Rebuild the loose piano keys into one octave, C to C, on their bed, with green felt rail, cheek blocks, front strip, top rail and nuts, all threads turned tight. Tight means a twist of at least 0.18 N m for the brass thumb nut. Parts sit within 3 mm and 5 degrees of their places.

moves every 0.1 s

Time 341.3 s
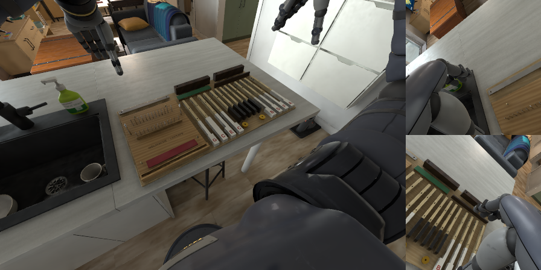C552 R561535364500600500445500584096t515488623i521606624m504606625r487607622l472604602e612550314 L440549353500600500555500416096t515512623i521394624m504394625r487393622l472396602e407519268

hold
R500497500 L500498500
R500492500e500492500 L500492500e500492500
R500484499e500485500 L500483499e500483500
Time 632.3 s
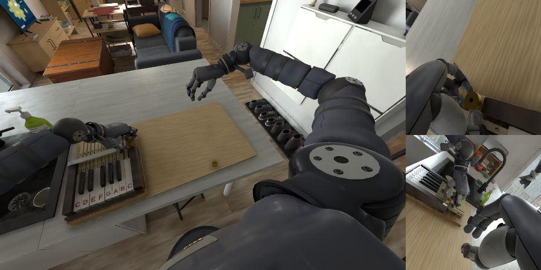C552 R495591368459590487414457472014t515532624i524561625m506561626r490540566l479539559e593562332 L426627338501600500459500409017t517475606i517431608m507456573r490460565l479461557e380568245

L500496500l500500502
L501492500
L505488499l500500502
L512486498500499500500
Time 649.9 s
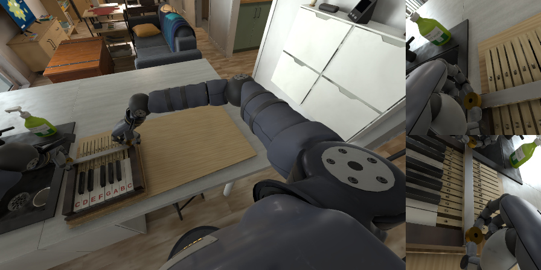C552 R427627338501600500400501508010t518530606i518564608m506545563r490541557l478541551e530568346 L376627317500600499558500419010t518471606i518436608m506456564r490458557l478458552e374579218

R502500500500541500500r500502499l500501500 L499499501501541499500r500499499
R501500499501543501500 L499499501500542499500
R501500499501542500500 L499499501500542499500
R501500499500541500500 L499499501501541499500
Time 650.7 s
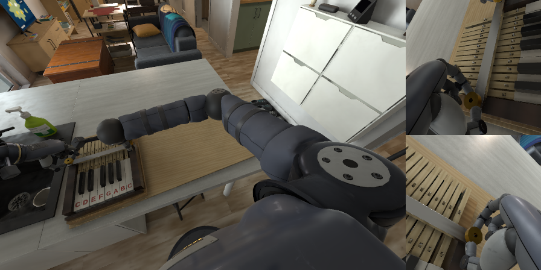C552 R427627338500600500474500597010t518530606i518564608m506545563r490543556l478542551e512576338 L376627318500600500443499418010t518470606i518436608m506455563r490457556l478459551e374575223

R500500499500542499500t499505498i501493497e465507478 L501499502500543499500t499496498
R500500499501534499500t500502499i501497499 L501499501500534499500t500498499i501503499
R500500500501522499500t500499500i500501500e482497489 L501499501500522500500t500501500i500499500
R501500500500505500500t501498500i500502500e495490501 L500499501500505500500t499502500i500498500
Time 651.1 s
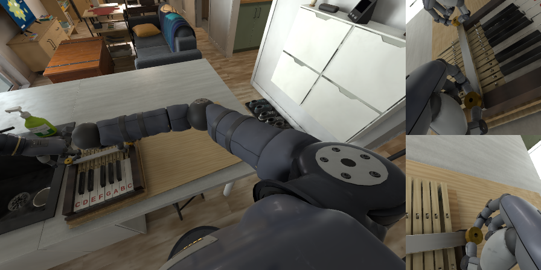C552 R427627338500600500523500597011t517529606i518565608m506545563r490543556l478542551e500578331 L376627318500600501411500454011t519471606i518435608m506455563r490457556l478459551e378575236

R501500501500489500500t500496501i499503500e506489509 L500499500499489500500t499503500i500497500
R500500501500473500500t500496501i499504500 L500500500499474500500t499504500i499497499
R500500501500462500500t499494500i499505500m500499504r500498504l501498502 L500500499500462500500t499506500i499495499m500501504r500500503l500501503e487501463
R501499500499457500500t499496499m500499507r500499504l500499503 L500500498500457500500t499504500i499496500m500500506r500501504
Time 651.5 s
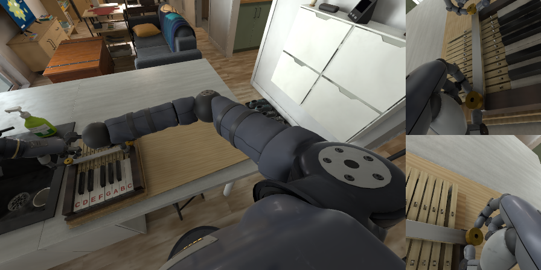C552 R427627338500600501489499599018t517524607i517569608m506544564r490542557l478542552e508574336 L376627318499600499431499428018t518476606i517431607m506455564r490457557l478459552e375575227

R501499500499457500500m500498507r500498507l501498505 L500499498500457500500t499502500m500500506r500502507l501502506
R500499501500458500500m500500506l500499504 L501499499501458500500m500500506
R500500501500458500500t500501500m500500504r500500503 L501500499501458499500m500501505r500499503l500500503e498503479
R500500501499459500500m500501503r500500502l500500502 L501500499501459499500r500500502l500500502e504517487
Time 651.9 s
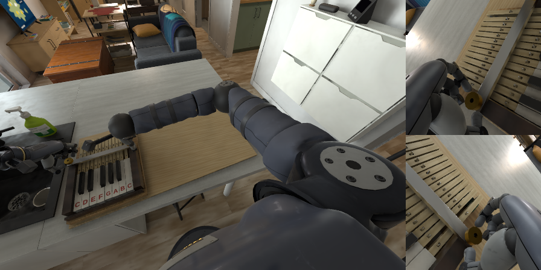C552 R427627338501600501433500575020t517522606i517571608m506543572r490541563l478540557e521571343 L376627318500600500486499401020t517478606i517428608m506456572r490459563l478461557e372575215

R499500501499459501500r500500502 L501500499500459500500r500500502e510530495
R499500500499459501500l500500502 L500500499500459500500m500500501r500501502e516538504
R500500500499459500500r500500502 L500500499500458500500l501500501e517533511
R499499501499460500500 L500501499499459500500
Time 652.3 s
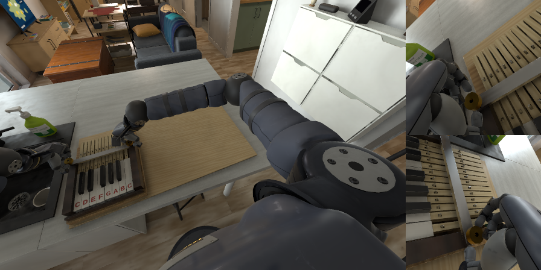C552 R427627338501600500403501524020t517523606i517571608m506544574r490541566l478540559e529566346 L376626317501600500545500411020t517478606i517428608m506456574r490459566l478461559e378588215

R499499501499462501500l501499501 L500500500499461501500
R498499501500463501500 L500501500499462501500
R498500501500463501500t500501500i500498499 L501501499499462500500t500499500i500501500
R499499500500460501500t501504499i501495498m500500499r500500498l500500498 L501501499499460500500t500496500i501504499m500500499r500500499l500500499
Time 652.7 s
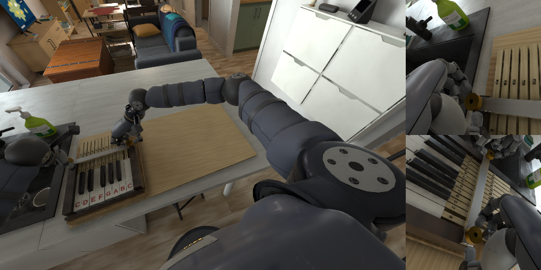C552 R426627339501600501405501469019t517523606i517571608m506544574r490541566l479539560e527568345 L376627317500600501586500448020t517478606i517429608m506456574r490459566l479461559e383594225

R499500499499458500500t500501500i500498500m500500501r500500499l500500499e474521487 L501501499499458500500t500499500i500501500m500501500r500501500l500500501
R499500499499457500500m500500501l500501500 L502501500499457500500i500501500m500500501
R499501499500457500500t500500501i500499501r500500501l500500501 L502501500498457500500t500501500i500501500m500500501r500500501l500500501e518498539
R499499499500466500500t501504500i501495500 L503500500498466499500t500496500i500505500e503479531
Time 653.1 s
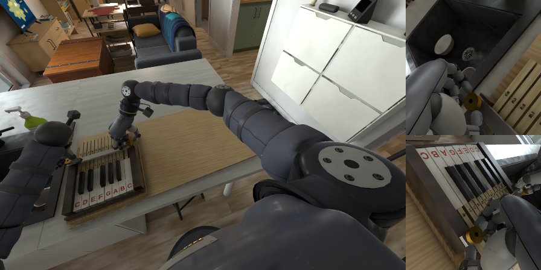C552 R426627338500600500441500420017t517524606i517568608m506544574r490540566l479539559e513573339 L376626317500600501600500508018t517476606i517431607m506456575r490460566l479461560e391596240

R499499499500477500500t501505500 L502500499498477499500e490467519
R500499499501488500500i500499500 L499499498499487500500i500502500e490474510
Ri500501500 Lt501497500i500499500
Rt499501499i500497499m500500499r500500499 Lt500502500i500501500
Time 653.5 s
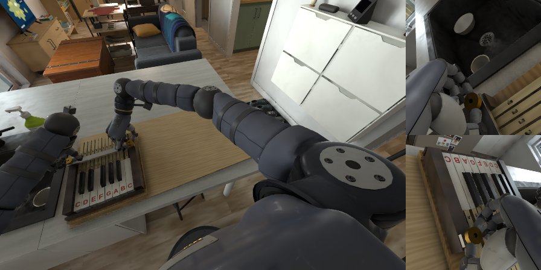C552 R426627338500600500459500409012t518528607i517567608m506544575r490540566l479539560e506571336 L377627317500600500596500530012t517472606i517434608m506456575r490460566l479461560e388586245

R501500500500500500500t500503498i501493497m500500497r500500497l500501498 L501499500t500499499i501504499m500500498r500500498l500500498
Rt500504498i501492497l501500497 Lt500495498i501508497m500500497r500500497l501500497
Rt501502499i501495498m500500497r500500497l501501497 Lt500493498i501508497m500500497r500500497
Rt500501499i500497499m500500497r500500497l501501498 Lt500493498i501508497m500500497r500500497l501499497
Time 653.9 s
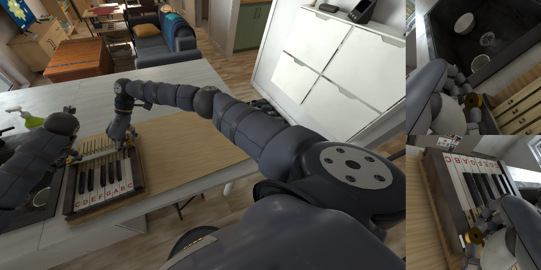C552 R426627338500600500460500409011t517528606i518565608m506544571r490540563l479539557e506571336 L377627317500600500596500530010t517472606i518436607m506456572r490460564l479461558e388586245

R501500501500506500500m500500497r500500497l500500498 L501500500500506500500m500500497r500500497
R501500501500514500500m500500497r500500497l500500498 L500500500500515500500m500500497r500500497l500500498
R501500501500525500500t500502499m500500497l500500498 L500500500500527500500t501493497m500500497r500500497l500500498
R501500501500535500500i501496498m500500497r500501498l500501498 L499500500500538500500m500500497l500500498
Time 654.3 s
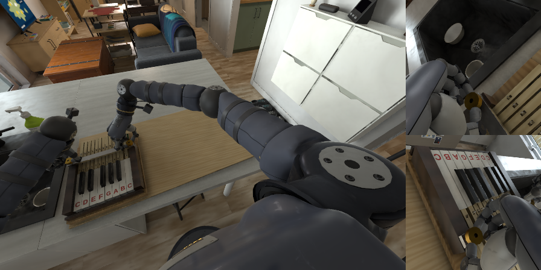C552 R426627338500600500442500418011t517528606i517565608m506544567r490540560l479540554e512573339 L377626317500600500600500509010t517471606i518436608m506456568r490460560l479460555e385586240

R501500501500541500500t501503499i501495498m500500497r500501498l500501498e539499515 L499500500500544500500m500500497r500499497l500499498e478490462
R501500501500543500500t501503499i501494498l500501498 L499500500500546500500
R501499501500542501500t501504499m500501498r499501498 L499500501500545500500m500500497l500499498
R501499501500540501500t501505498i501493497l500501499 L499500501500543500500i502509496m500499498r499499499
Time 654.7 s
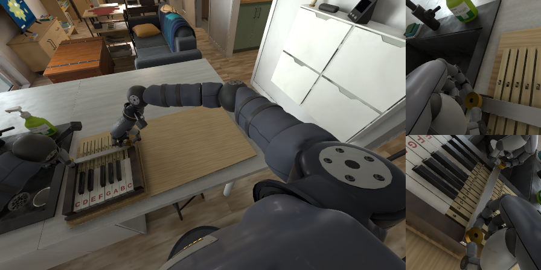C552 R426627339501600500406501466010t517529606i518564607m506544564r490541557l478541552e526571344 L376626317500600499584500446010t518471606i518436608m506456565r490459557l478459552e377582225

R502500501500539501500e514496504 L499500501501541500500
R502500500500539500500t501507498i501491497r500501499 L499501501501542499500
R502500500500540500500m500500499 L500501501500543499500m500499499r500499499l500499499e491482482
R501500500500540501500r500501499 L500500501500543500500
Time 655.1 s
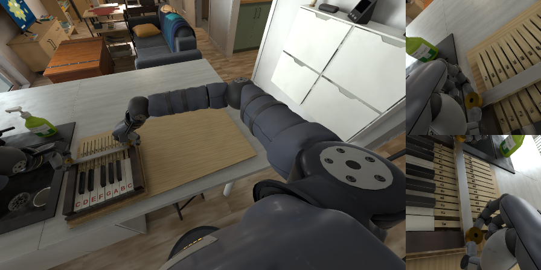C552 R427627339501600500403501522009t517530606i518564608m506545563r490542556l478542551e530570345 L376627317500600499537499407010t518471606i518436608m506455563r490458557l478458551e373577215

R501500500500540501500 L500500501501542500500
R501500500500539500500 L500500501501541499500
R501500500501539500500 L500500502500541499500
R501500500501539500500t500505498i501493497e472506490 L501500502500543500500
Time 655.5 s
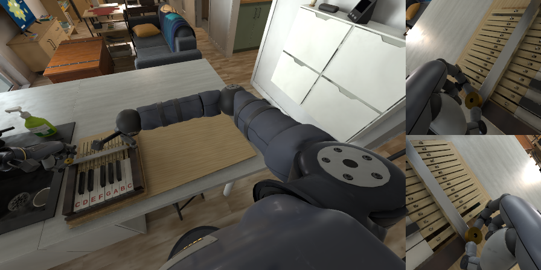C552 R427627338500600500431500572009t518530606i518563608m506545563r490543556l478542551e523575342 L376627318500600499477499403010t518471606i518436608m506455562r490458556l478458551e372574216

R501500500500540500500t500503499i501495498 L501500502500544500500
R501500500500541499500t500502499i501496498m500500501r500500501 L501500501500544500500
R501500499500540499500 L501500501500543500500
R501500499500534500500t500501499i500498499e471505483 L501500501500537500500t500497498i501504498
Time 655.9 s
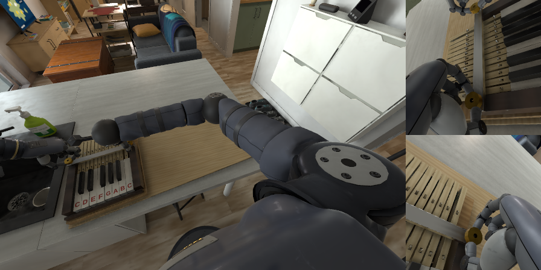C552 R427626338500600500483500598010t518529607i518564608m506545563r490543557l478542551e510578336 L376626318500600500423500436010t518471606i518436608m506455562r490458556l478458551e376575230

R500500500500524500500t500501500i500499500m500500499r500500499 L501500501500526500500t500501500i500501500
R500500500500509500500t500498500i500501500m500500499 L501500500500510500500t500502500i500499500
R501500500500494499500t500497500i500503500 L500500500500494500500t499503501i499497500
R501500501500479499500t500496500i499504500 L499500500500478500500t499504501i499496500
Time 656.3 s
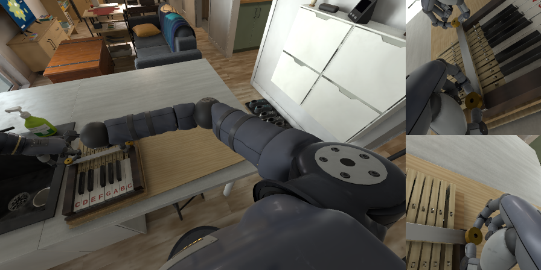C552 R427627338500600500499500600013t517527607i518566608m506545563r490543556l478542551e506579333 L376627318500600500413500451013t518473607i518434608m506455562r490458556l478458551e378575235

R500500501500467500500t499494500i499506500m500499503r500499502l500499501 L499500499500465500500t499506500i499494500m500501503r500501502l500501501e487501463
R500499500500461501500m500499507r500497503l501498505e532490519 L500500498500458500500t499504499m500501506r500503503l501503503
R501499500500460500500t500498499i500503499m500499508r500498506l500499503 L500499498500457500500r500501506l501502506
R500500500500460500500m500500506r500499504l501498503 L501499499500457500500m500500506r500500504l501502505
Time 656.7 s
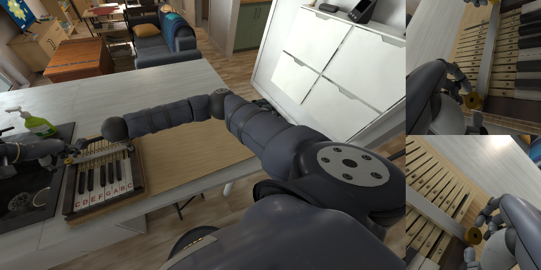C552 R427627338501600501450500586021t517522606i517571608m506543569r490540560l478540555e518575340 L375626318500600499453499412021t517478606i517429608m506456568r490460560l478460554e373574221

R500500500499460500500m500500505l501498503 L501501499500458500500m500500505r500500503l500500502e497501477
R499500500499461501500r500500502 L501500499501459500500m500501505r500500502l500500502e502513484
R499500500499462501500r500500502l500500502 L501500499501459500500r500500502e508527492
R499500500499462501500r500500502e514484508 L500500499500459500500r500500502e515537501
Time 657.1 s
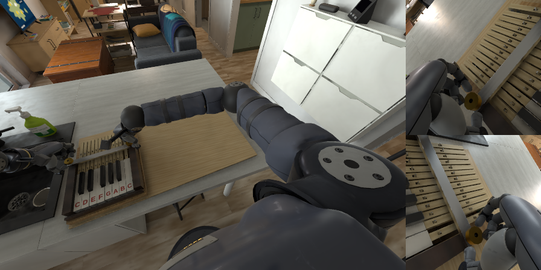C552 R427627338501600500411501545021t517522606i517572607m506543574r490540563l479538558e528572344 L376626317500600500512500401021t517478606i517428608m506457574r490460563l478461558e373579213

R499499501499461500500r500500502l500500501 L499500500500459500500r500500502l500500502e517536509
R499499501500462501500r500500502l500500502 L499500499500459500500r500500502
R499499500499463501500 L500500499499459501500
R499499500499463501500 L501500499499460501500
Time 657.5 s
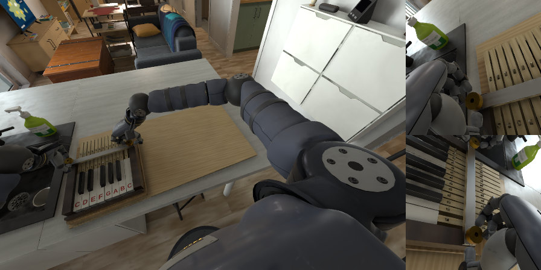C552 R427627339501600501400501492021t517522606i517572607m506543574r490540566l478539560e529567346 L376626317500600501566500424020t517478606i517428608m506457574r490460566l478461559e379590218

R499499500499462501500i500499500 L502501500499459500500t500499500i500502499l501500500
R499500500500459500500t500503500i500497499m500500499r500500499l501501499 L501501500499456500500t500497499i500504498m500500499r500500499l501500499
R499500499500457500500t500501500i500499500m500500501r500500501l501500500 L501500500499453500500t500499500i500501499m500500501r500500501l501500500
R499500499500457500500t500504499i500497499m500500499r500500499l500500499 L502501500498454500500t500497499i500503499m500500499r500500499l500500499
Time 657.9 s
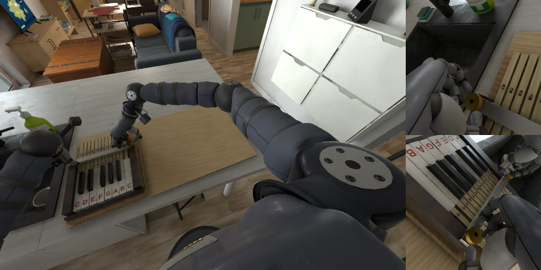C552 R426627338501600500422501438018t517524606i517570607m506543574r490540565l479539559e520572342 L376626317500600502598500478017t517476606i517431607m506457574r490460565l479461559e387595232

R499500499500460500500t500499500i500500501m500500501r500500501l500500501 L503501500498457500500t500500501i500500501m500500501r500500501l500500501e518495539
R499500499500469500500t500502500i501497500m500500499r500500499l500500499 L503500500498467500500t500498500i500503500m500500499r500500499l500500499e500476528
R499499499500481500500t500503501i500496501m500500501r500500501l500500501 L501499499499479500500t501496501i501504501m500500501r500500501l500500501e489468517
R500499499501491500500i500495501 L499499498499489500500i500500501e491478508
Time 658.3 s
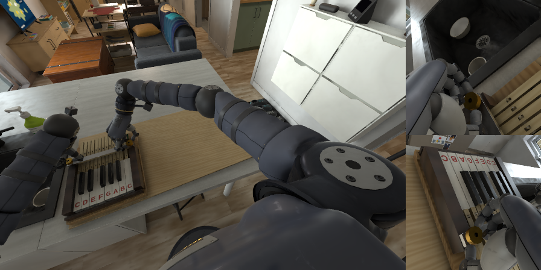C552 R426627338500600499457499410015t517526606i517567608m506543574r490540565l479539559e507571336 L377627317500600500596500526014t517474606i517433607m506457574r490460565l479461559e389589244

R500499500501497500500t500503500i500495500 Lt501496500i500498500
Ri500501499 Lt500500499i500502499
Rt500501499i501497498m500500499r500500499l500500499 Lt500498498i501506498m500500498r500500498l500500498
R500500500500501500500t500503498i501493497m500500497r500500497l501500497 L499500500500501500500t500497498m500500497r500500497l501500497
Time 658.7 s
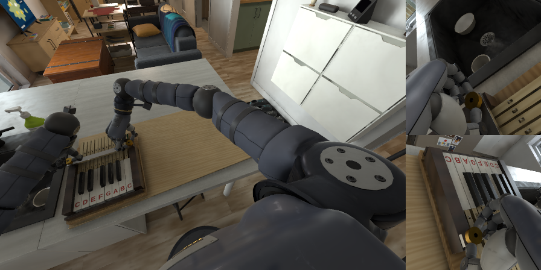C552 R426627338500600500460500409012t517528606i517566608m506543574r490540566l478539560e505571336 L377626317500600500595500530012t518472606i518434607m506457574r490460566l479461559e388586245

R501500500500507500500t501505498i502491497 L500500500500507500500t500498499i500503499m500500497r500500497
R501500501500516500500i501492497m500500497r500500497l501501497 L501500500500516500500t500496499i500503499m500500497r500500497l501500497
R502500502500528500500t501507498i501492497m500500497r500500497l501500497e531500515 L500500500500529500500t500497500m500500497r500500497
R502500502500539500500m500500497r500500497l501500498 L499500500500539499500m500500497r500500497l500500498
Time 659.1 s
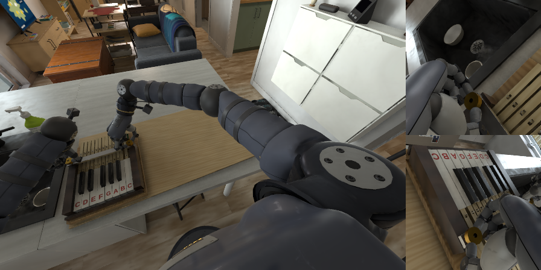C552 R426627338500600500440501420010t517529606i518564608m506543570r490540562l479539556e513571340 L377627317500600500600500507011t518472606i518435607m506457570r490460562l479461556e385586240

R502500501500543500500m500500497r500500497l500500498 L499500500500542499500t500497499m500500497r500500497l500500498e480491464
R502500501500541501500m500500497r500500497l500500498 L499501500500541500500i501504499m500500497l500499498
R502500501500540501500 L499500500501540500500t500495498i501505498m500500497r500499498l500499498
R502501500500539501500m500500497r500501498l500501498 L499500500501538499500i501506498m500500497r500499498l500499498
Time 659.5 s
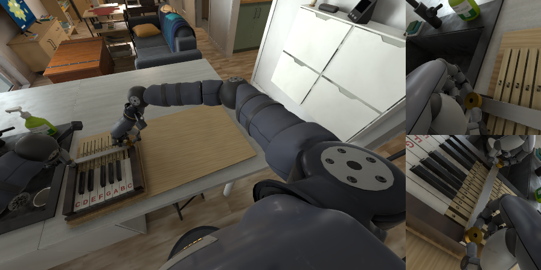C552 R426627339501600501405501468010t517529606i517565608m506543566r491540559l479539553e526569345 L376627317500600500586500449011t518472606i518435607m507457566r490460559l479460553e377583225

R502501500500538501500e511495504 L499500501500537499500t500494498i501507498m500499498
R502500500500537501500 L500500501500537500500t500493497i501507497m500499498r499499498l500499499e491489477
R502501500500539500500m500501498r499501499l500501499 L500500501501539500500m500499499l500499499e491484480
R501501500500541500500 L500500501501541499500m500499499r500499499
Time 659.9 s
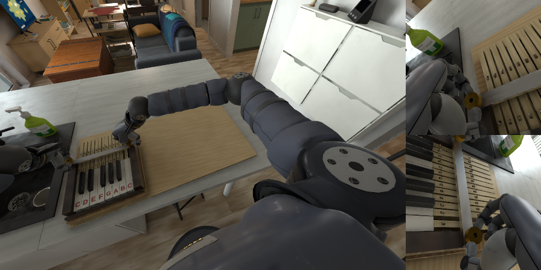C552 R427627339501600500403501523010t517529606i517565608m506544564r490541557l479541552e529567346 L376627317500600499546500411011t518471606i518436607m507456563r490459557l478459551e373578216

R501500499500542500500 L500500501500542499500r500498499
R501500499500542500500i502491496m500501500r500501499l500501499 L500500502500542500500
R501500499501542500500 L500500502501541500500
R501500499501542500500 L500500502501541499500
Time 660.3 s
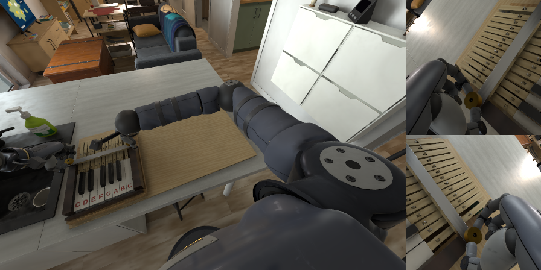C552 R427627339500600500434500575010t517529606i518564608m506545563r490542556l478542551e522572343 L376627317500600499487499401011t518471606i518435607m506455563r490457556l478458551e372575215

R500500499501543500500e466509485 L500500502500542499500
R500500499500543500500 L501500502500544500500
R500500499500543499500 L501500502501544500500
R500500499500543499500t501505498i501493497r500501500e464506478 L501500502500543500500t500495498i501506498
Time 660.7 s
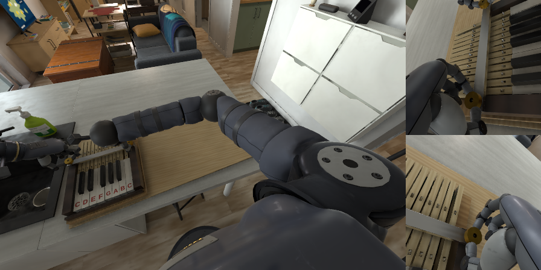C552 R427627338499600500491500600011t517529606i518564608m506545563r490542556l478542551e508576336 L376627318500600500431500428011t518471606i518435607m506455563r490457556l478458551e375576227

R500500499500534499500t500502499i500497499 L502500501500534500500t500498499i500503499
R500500500500522499500t500499500i500501500r500499500e481498488 L502500501500522500500t500501500i500499500
R500500500500505499500t500498500i500502500r500499500e493490499 L501500500499506500500t499502500i500498500
R500500501500489499500t500496501i500503500 L500500500499491500500t499503500i500497500
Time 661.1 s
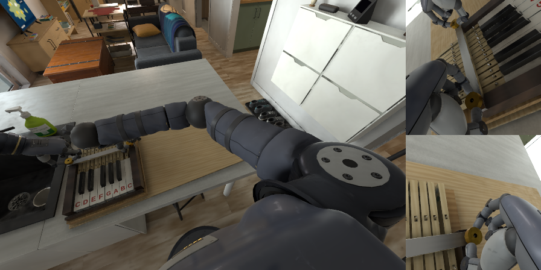C552 R427627338500600500523500597013t517528607i518566608m506545563r490542556l478542551e500575331 L376627318501600501411501454013t519472606i517434608m506455563r490457556l478458551e378575237

R501500501500474499500t500496501i500503500 L500500500499477500500t499504500i500496500e491501475
R501500501500462500500t499494500i499505500m500499504r500499502l500499503 L499500499499466500500t499505500i499496500m500501504r500502504l501502502
R501500500499455500500t500497499m500500506r500499506 L500500498499459500500m500501506r500501503l501503503
R501500500499452500500m500500506r500500505l501498506 L500500498500456501500m500500506r500502507l500501504
